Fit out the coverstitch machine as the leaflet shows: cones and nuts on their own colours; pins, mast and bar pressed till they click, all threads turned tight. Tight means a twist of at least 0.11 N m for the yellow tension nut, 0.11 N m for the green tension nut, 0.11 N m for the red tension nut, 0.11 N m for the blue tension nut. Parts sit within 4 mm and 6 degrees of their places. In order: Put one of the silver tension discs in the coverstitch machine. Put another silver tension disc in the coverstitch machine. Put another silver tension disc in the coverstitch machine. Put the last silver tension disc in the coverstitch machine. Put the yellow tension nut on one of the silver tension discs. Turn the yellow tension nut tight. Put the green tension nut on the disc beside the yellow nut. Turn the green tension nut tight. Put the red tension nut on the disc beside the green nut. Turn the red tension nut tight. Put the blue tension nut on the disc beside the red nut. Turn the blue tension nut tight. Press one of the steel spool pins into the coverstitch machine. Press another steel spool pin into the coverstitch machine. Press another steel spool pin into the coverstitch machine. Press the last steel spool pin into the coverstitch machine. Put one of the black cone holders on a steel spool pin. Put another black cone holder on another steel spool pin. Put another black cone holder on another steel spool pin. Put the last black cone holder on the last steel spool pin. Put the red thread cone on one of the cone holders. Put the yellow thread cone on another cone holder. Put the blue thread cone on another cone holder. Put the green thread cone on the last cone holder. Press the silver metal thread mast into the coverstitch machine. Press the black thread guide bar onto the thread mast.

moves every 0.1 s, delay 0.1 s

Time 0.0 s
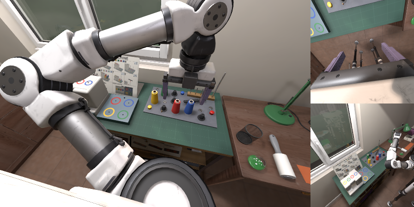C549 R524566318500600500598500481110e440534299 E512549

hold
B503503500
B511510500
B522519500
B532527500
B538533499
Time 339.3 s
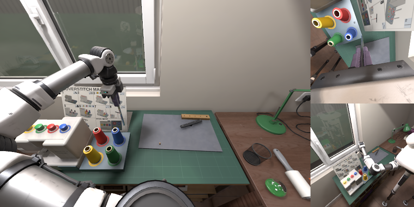C542 R449591354500600500507500600009e420544270 E500542

R458520490500495500500
R471522493500497501500
R485520496500498501500
R495512499
R499504500
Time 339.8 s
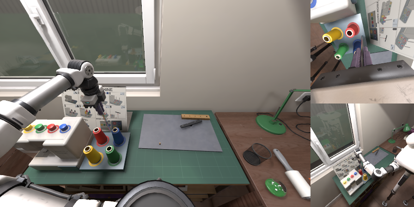C542 R430601349500600500499500600009e416550261 E500542

R500500500
hold
R501501500
R505505500
R508509499
R506511500
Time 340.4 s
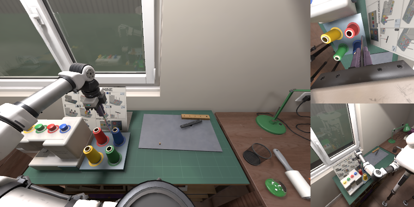C542 R431604349500600500498500600009e416551261 E500542

R502512500
R501510500
R500508500
R500504500
hold
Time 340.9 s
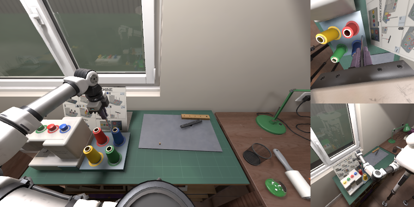C542 R433609349500600500498500600009e415553261 E500542

hold
R500504500
R500508500
R500510500
R500509500
R500508500
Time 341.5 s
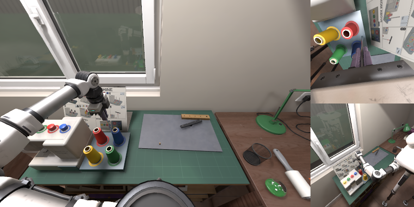C542 R433612349500600500498500600009e415554261 E500542

R500510500
hold
hold
R500506501
R500503501
R500499501
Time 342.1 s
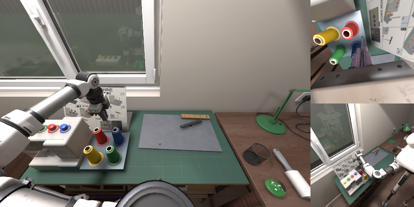C542 R432612349500600500498500600009e415555262 E500542

R500496501
hold
hold
R501496501500500500517
hold
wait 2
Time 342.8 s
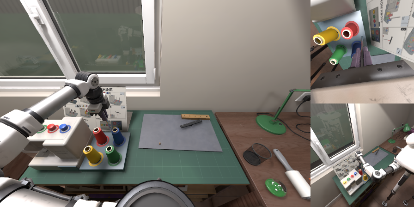C542 R433612349500600500498500600009e415554261 E500542

R500498500
hold
hold
hold
R500487500
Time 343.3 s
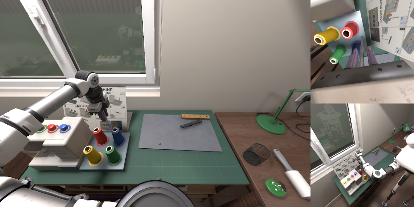C542 R433611349500600500498500600026e415554261 E500542

R500473500
R500459500
R501452499
R506452501
R514458503500499500516
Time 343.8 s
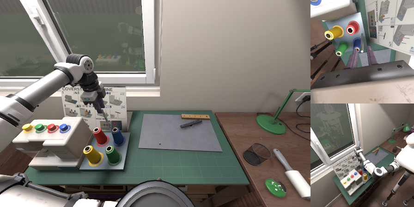C542 R433593349500600500498500600026e417547261 E500542

R528470506
R541482508500498500500
R550496509499498500500
R554505510499497500500
R554512510500497500500e508502528
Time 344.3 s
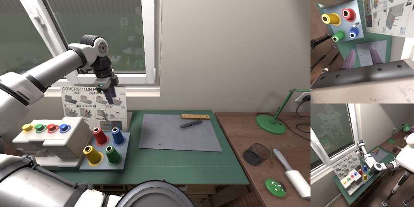C542 R452582353500600500495500600042e422538269 E500542

R553516510500496500500e507511532
R553519510500496500500
R553521510500496500500
R552522510500496499500
R551523509501496499500e515512535
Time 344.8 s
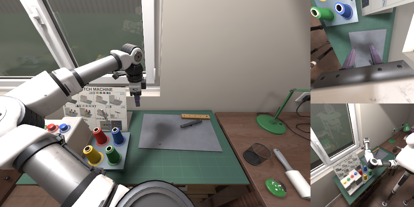C542 R480591359499600499488500599042e427540285 E500542

R549525509501495500500e515521538
R549526509500495500500
R550527510500495500500
R550527510500495499500
R549527509500495499500
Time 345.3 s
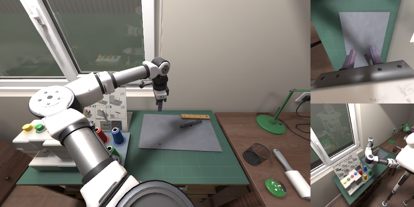C542 R507605365499600500479500598042e437547305 E500542

R548528509501496500500
R548529509501496500500
R547530509500496500500
R546531509500496500500
R546531509501496499500
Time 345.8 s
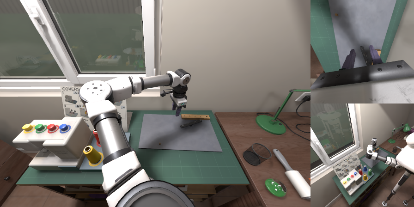C542 R532621370499600499471501596042e455553322 E500542

R546532509501496499500
R545533508500497500500
R542533508500498500500
R537532507
R527527505501499499500
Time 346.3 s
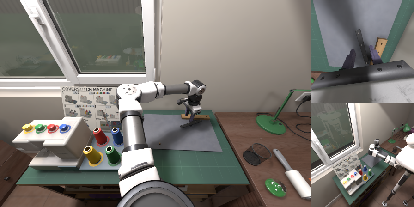C542 R555638375499600499466501594042e476563334 E500542

R517520504501499499500
R507511502
hold
hold
hold
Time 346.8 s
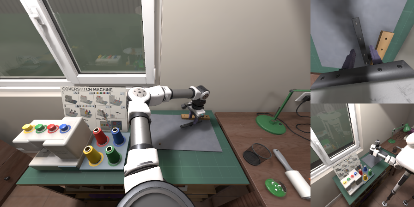C542 R562645376500600500465500594042e484568337 E500542

R501504501
R502511502
R501522501
R500529500
R500524500
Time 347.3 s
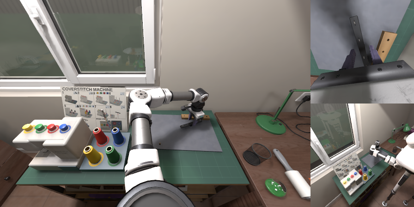C542 R562652377500600500465500594042e485571337 E500542

R500514500
hold
R500502500
hold
R500500500500500500460
R500499500500500500460
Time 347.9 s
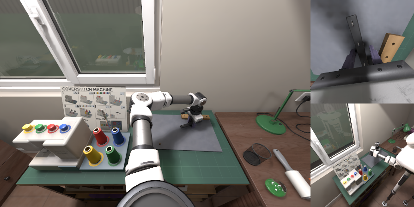C542 R562657377500600500465500594042e485575337 E500542

R500499500500500500460
R500500500500500500464
hold
hold
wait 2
R499489500
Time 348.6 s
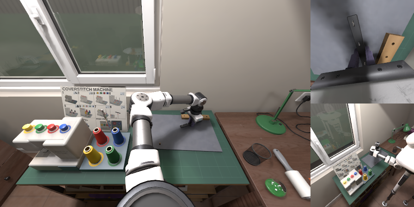C542 R562657377500600500465500594019e485575337 E500542

R496477499
R485468498
R472466496500501500500
R463466495500502500500
R458468493
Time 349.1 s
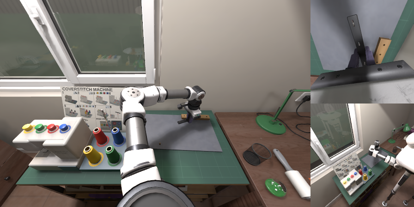C542 R554644375501600501466500594019e478567335 E500542

R456470493499503501500
R455471493499504500500
R454473493499504500500
R454473493500503500500
R453474493500504501500
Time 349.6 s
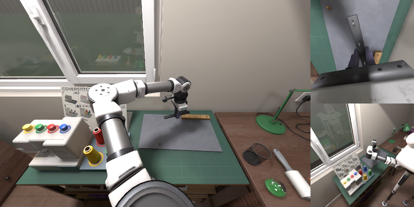C542 R531628371500600500471500596019e457557325 E500542

R453475492500504501500
R453476493499504500500e467493471
R452476493499504500500
R452477493499505500500
R452477492500505500500
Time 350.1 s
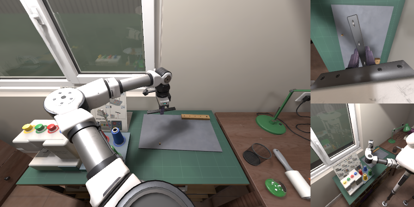C542 R505615367500600500478500598019e440552309 E500542

R452477492500505500500
R451478493500504501500
R451479493500504501500
R452479493500504500500
R451479492499504500500
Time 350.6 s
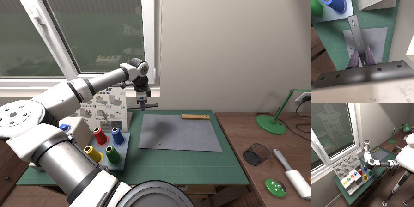C542 R480603362500600501487499599019e427548292 E500542

R451480492499504500500
R451480493500504500500
R450481493500504500500
R450482492500503501500
R450483492500502501500
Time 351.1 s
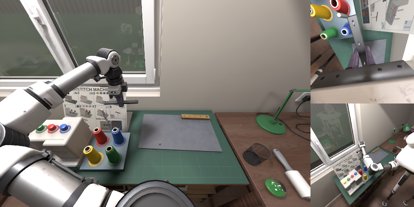C542 R453592357501600500494500600019e421547276 E500542

R452486493500502501500
R456490493500502500500
R467496495
R477501497
R489503498
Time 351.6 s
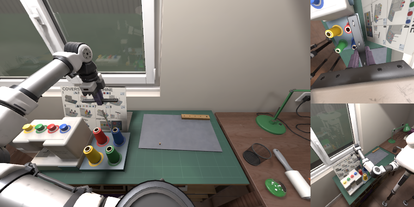C542 R432587354500600500497500600019e418547267 E500542

R496501499
R500500500
hold
R501501500500501500500
R503503496
R506505492500500500500
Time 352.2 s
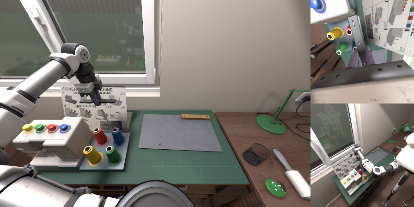C542 R430588353500600500498500600019e417548266 E500542

R507506490
R507506491
R504509494
R502511498
R500511500
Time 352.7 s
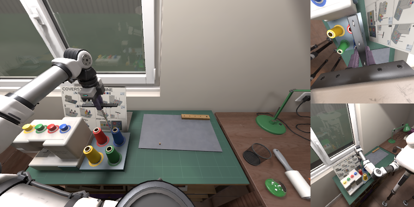C542 R433591349500600500498500600019e416549262 E500542

R500508500
R500504500
R500501500
hold
hold
R500504500
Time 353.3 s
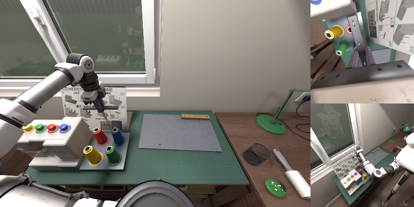C542 R433595349500600500498500600019e416551262 E500542

R500509500
R500511500
R500510500
R500512501
R500513501
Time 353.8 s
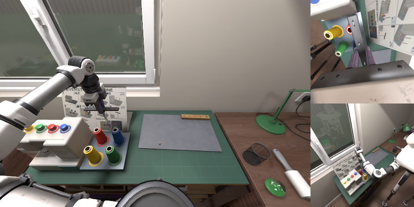C542 R433597349500600501498499600019e415552263 E500542

hold
hold
R500508501
R500504501
R500500500
R500497500
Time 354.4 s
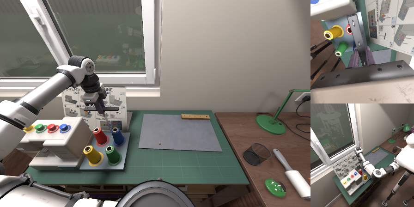C542 R433597349500600500498500600019e415552262 E500542

R500496500
hold
hold
R500496500500500500517
hold
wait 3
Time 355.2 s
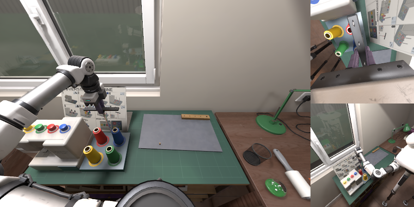C542 R433597349500600500498500600022e416552262 E500542

hold
R500496501
R500485500
R501473499
R501463498
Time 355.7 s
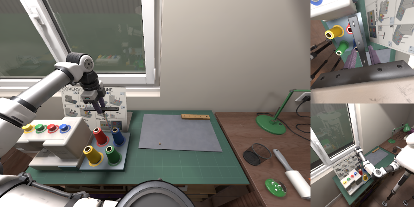C542 R433593349500600500498500600036e416550262 E500542

R504459494
R510460485
R515467476500500500540
R520476468500500500540
R524488462499500500540
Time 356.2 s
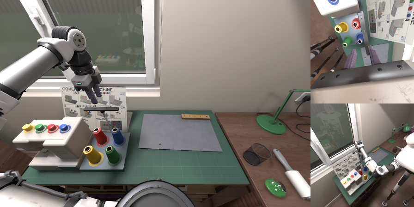C542 R437573343500600501498499600036e419541259 E500542

R526497459499500500540
R526505461499500499540e500499468
R523510464500500499540
R518513471500500500540
R513513480499500500534
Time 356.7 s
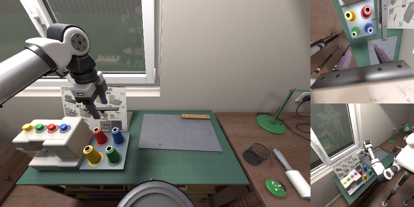C542 R450571324500600501498499600076e419539243 E500542

R508510489499500499500
hold
hold
hold
hold
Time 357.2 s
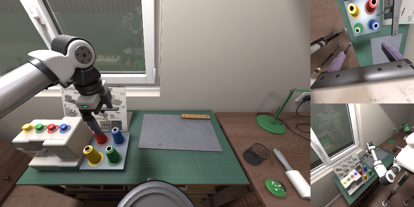C542 R454575318500600500498500600110e419541239 E500542

hold
hold
hold
hold
hold
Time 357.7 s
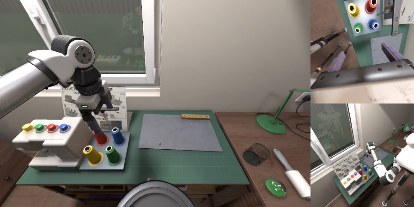C542 R454575318500600500498500600110e419541239 E500542

hold
hold
hold
hold
hold
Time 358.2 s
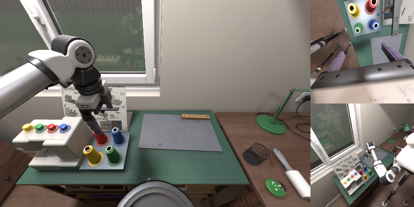C542 R454575318500600500498500600110e419541239 E500542

done
